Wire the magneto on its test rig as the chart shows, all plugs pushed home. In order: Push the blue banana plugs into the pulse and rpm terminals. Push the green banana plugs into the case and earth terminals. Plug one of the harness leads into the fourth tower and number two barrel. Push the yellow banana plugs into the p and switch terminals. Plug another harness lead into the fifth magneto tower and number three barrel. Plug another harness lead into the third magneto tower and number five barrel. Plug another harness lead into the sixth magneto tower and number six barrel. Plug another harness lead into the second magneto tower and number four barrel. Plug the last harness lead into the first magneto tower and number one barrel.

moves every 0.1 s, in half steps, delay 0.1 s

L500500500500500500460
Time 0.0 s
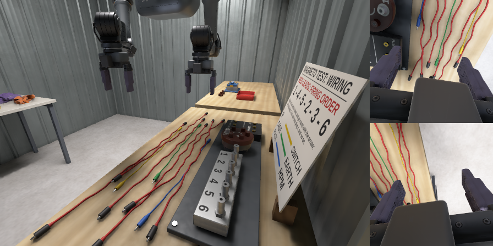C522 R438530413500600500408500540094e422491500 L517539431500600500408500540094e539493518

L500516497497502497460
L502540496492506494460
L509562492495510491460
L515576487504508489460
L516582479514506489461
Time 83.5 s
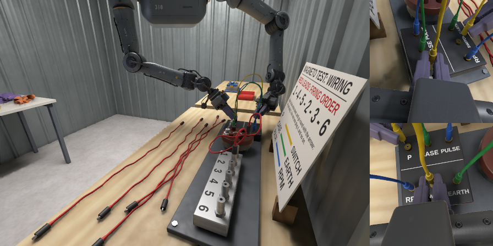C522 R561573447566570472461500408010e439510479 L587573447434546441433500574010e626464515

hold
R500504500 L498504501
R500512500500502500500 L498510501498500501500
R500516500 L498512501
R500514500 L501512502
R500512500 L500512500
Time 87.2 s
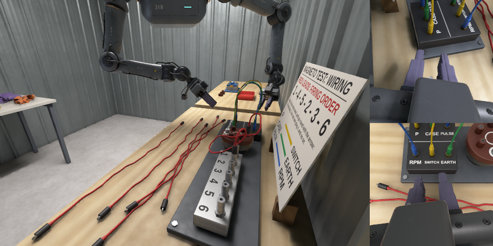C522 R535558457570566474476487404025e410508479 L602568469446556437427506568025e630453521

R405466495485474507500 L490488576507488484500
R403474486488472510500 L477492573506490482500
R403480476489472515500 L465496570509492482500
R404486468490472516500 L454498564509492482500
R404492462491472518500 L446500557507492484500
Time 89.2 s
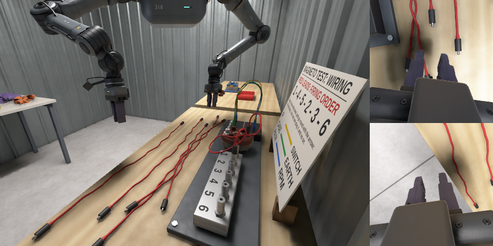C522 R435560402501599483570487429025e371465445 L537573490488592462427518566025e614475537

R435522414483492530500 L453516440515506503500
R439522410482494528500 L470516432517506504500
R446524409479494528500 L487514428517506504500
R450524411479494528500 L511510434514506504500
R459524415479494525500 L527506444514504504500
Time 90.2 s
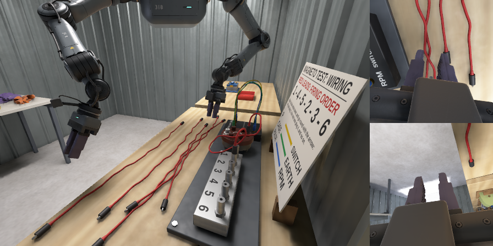C522 R411570363465582455579500438025e385468435 L535578464481597483432500573025e609486522

hold
B500500501
B500500508
B499499521
B498498536
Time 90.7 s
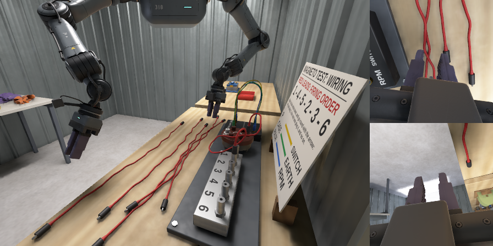C522 R414570362466582454580500440025e385468434 L536578465481597482430500572025e609486523

B497498549
B497498559
B497497566
B497497569
B497497569
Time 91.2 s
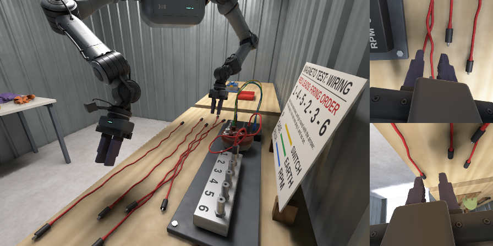C522 R446570351476582448591500458025e401468416 L543578477485597479417499555025e603486548

B497497565
B497497557
B498498547
B499499534
B499499520
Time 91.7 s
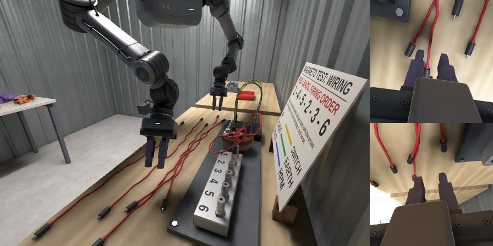C522 R480570347488582444598500479025e424468400 L547578491490597476407499536025e589486575

hold
hold
hold
hold
hold
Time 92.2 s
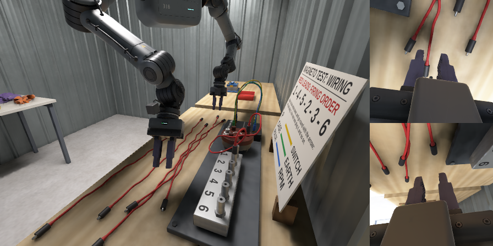C522 R484570347489582444598500481025e427468398 L547578493491597476406500534025e586486579

R503508500 L498502501507496489500
R504516499499498498500 L497506505515494477500
R504522502496496498500 L496506508522496477500
R507526505493498501500 L501506507526496481500
R509528505493500504500 L507504505528496487500
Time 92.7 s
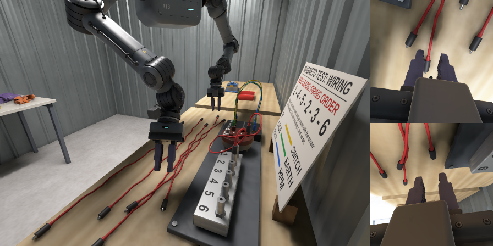C522 R484574347491581442598499483025e428469398 L547579494505599488405509531025e582491576

R508526504493500504500 L506504508531498490500
R504522502493500501500 L506508508533498493500
R503520500493500501500 L506510508534498498500
R502516499494500502500 L506512511533498502500
R503514500496500501500 L506514511529496504500
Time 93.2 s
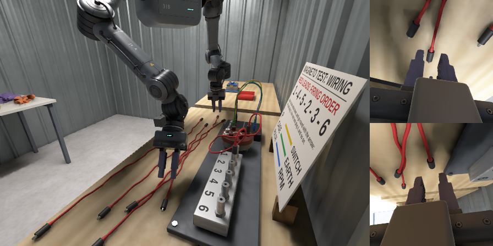C522 R486580347489577437598500483025e434473401 L549581496511598515405506532025e550505569

R503508500 L504510507520498502500
hold
hold
hold
R496508480491500502500 L505508512507498499500
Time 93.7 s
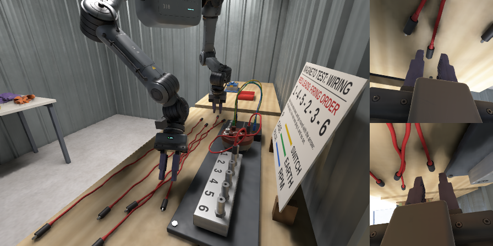C522 R486582347489576436598500483025e436475401 L550583497510595529405500531025e540508563

R493518459484500503500 L509516524515498496500
R493524459484500503500 L510522525516500494500
R494528464484500503500 L509528524515500496500
R496530473488500502500 L505532519510500497500
R497530484491500502500 L505530512507500496500
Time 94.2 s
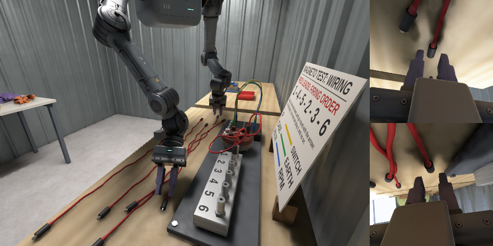C522 R485588338487566426598500482025e443479404 L552589503513590541405500530025e542509560

R498526491 L501526504
R499520498 L500520500
R500510500
L500502500
hold
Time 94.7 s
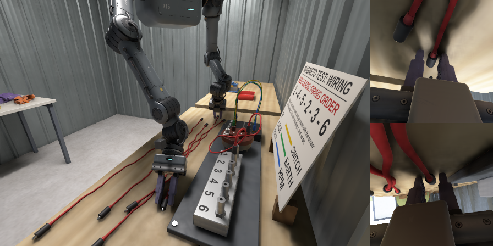C522 R484593336486564424598500482025e450484410 L552594504514589543405500530025e547509558

R500502500500500500475 L500502500500500500475
hold
hold
hold
hold
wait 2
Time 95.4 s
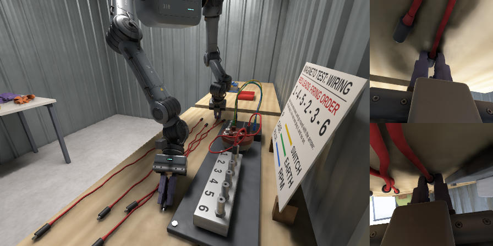C522 R485593336487564424598500483014e451484410 L552594504514589543405500530014e547509558

hold
R497494500 L500494500
R497486500 L500486500
R499474498 L500476500
R499468498503500497500 L497468500498500501500
R496468501510500487500 L479460494488494502500
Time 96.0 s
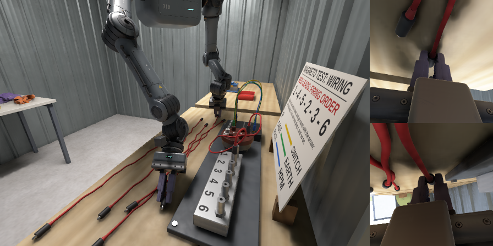C522 R484590336486564424598500482014e448482407 L552591504514589543405500530013e544509559

R493466501515502477500 L459454487477490501500
R494466505520504474500 L443450475472488500500
R504466507520504471500 L437446461468486503500
R509466508520506471500 L434446445467486501500
R509468511520508474500 L434450438469486500500
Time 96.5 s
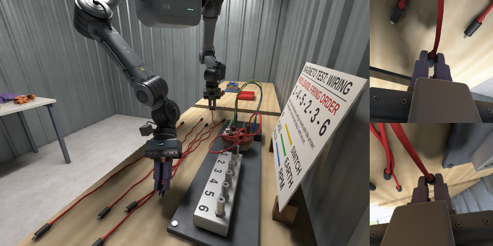C522 R484580337499575434596483479014e430472400 L540578498509597524402504520013e539506569

R513468510518508472500 L437454430469486500500
R517470512518510472500 L439456423467486498500e557512456
R520474512520512474500 L444460419468486495500
R525476511520512474500 L449464415468486495500
R526478512518514475500 L456468412468486495500
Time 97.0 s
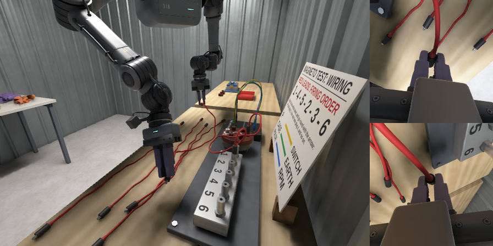C522 R488572341515584448586464465014e419467399 L523564479511599495401511505013e553508560

R527480514519516476500e493492498 L462472410469484494500
R530482511519516476500 L471474408469484494500
R532482510519516476500 L478478404469484494500
R531486513521518478500 L488484406471484493500
R534486513522518479500 L493486407471482490500
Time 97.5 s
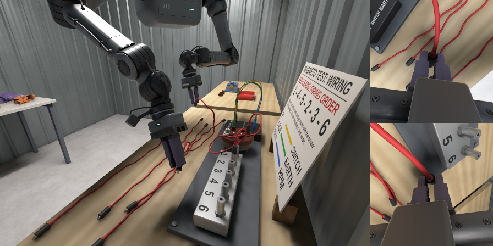C522 R496566344528588461570453446014e417465399 L513557453519593468402516486013e571506526

R537488511522518479500 L502488405471482490500
R537490511522518479500 L509492404471482493500
R539492512523518481500 L519498407472482492500
R539494512523518481500 L527500410472480492500
R542494510524518482500 L537502410472480492500
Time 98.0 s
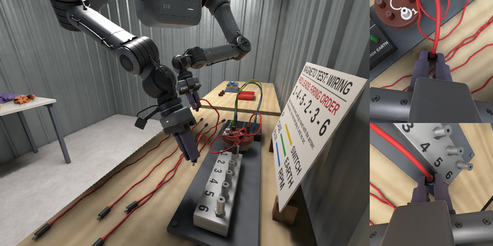C522 R506563347540588473549455425014e420468399 L514555427535578449408517464013e573493495

R542494510523516484500 L544506412474478490500
R546494512524516482500 L555510416474478490500
R544498513526516484500 L564514424474478493500
R546500512527516486500 L576518435475476495500
R547502513528516487500 L583520447478474495500
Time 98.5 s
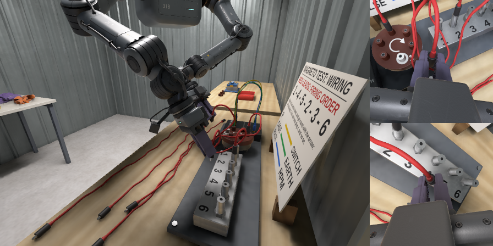C522 R517562350550585485530467411014e428471400 L526556405551562440419513443013e567482478

R544506513528514487500 L588520472479476497500
R544508513528512487500 L589520492480478498500
R541510513530510486500 L577516509486480499500
R536510512528508487500 L552510516492486499500
R519508508518504493500 L526506512494494499500
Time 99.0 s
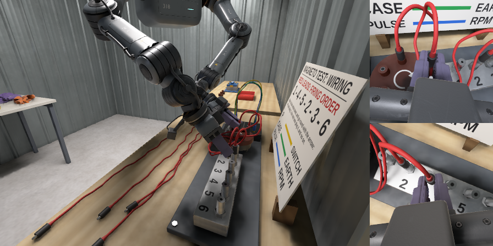C522 R530563354561579503514493401014e443474401 L552562396568547444436501423013e566481477

hold
hold
hold
hold
R500506500500502500500 L498508501502500499500
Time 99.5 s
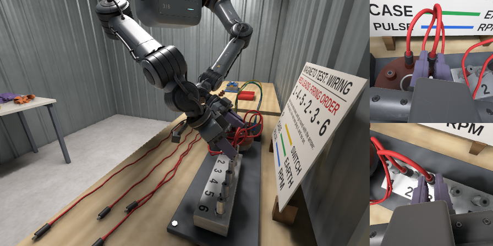C522 R533564355563577508512500401014e449473402 L555563398570545444438499422013e568482478

R498512501 L497514500
R500514503 L496514501
R501512502 L498512501
R500510500 L500512500501500502500e491500495
R497512503 L500512500
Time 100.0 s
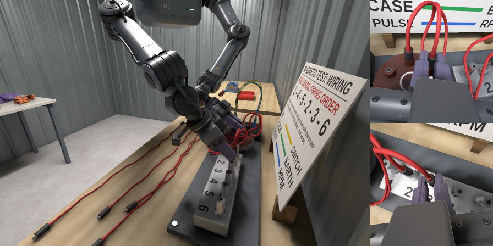C522 R533567355563577507511500401014e451474402 L554566398570545445438500422013e565483478

R495514504500500503500 L500512503
R494518505 L500514503503500503500
R492522506499500506500 L499516506
R491526508 L499520506
R488528510 L498522507504500505500
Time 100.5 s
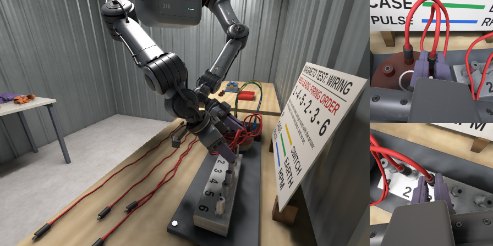C522 R533568355564577507511500401013e453474403 L554567397570546445438500421013e563483477

R486532511499500508500 L498526507
hold
hold
hold
R492514506501502504500 L499524508505502506500
R498504501500502500500
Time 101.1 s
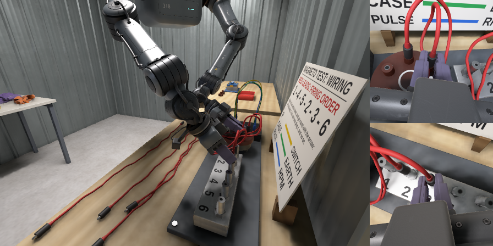C522 R533570355563577507512499401013e453475403 L554568397571545446439501421013e562484478

R500502500 L498526510504502507500
hold
L498528510506502508500
hold
hold
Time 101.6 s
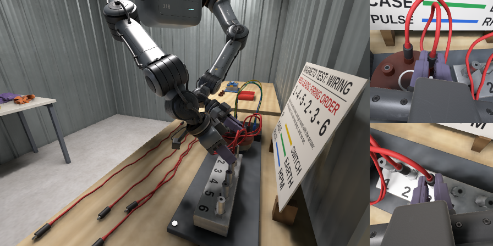C522 R533570355564577507511500401013e454475403 L554568397570546446439500421013e563483478

L499512506503502503500
R500500500 L500496503500502500500
L498486501500500500500
L500482500
L499472498
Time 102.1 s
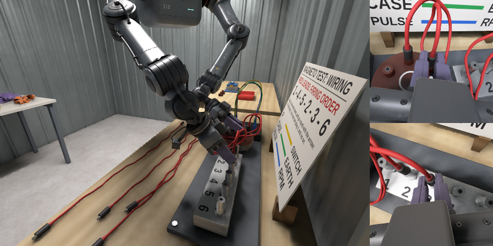C522 R533570355564577507511500401013e453475403 L554566397570545445438500422013e564483477

L496466495
L494464489
L491468486
L489478486
L489488486
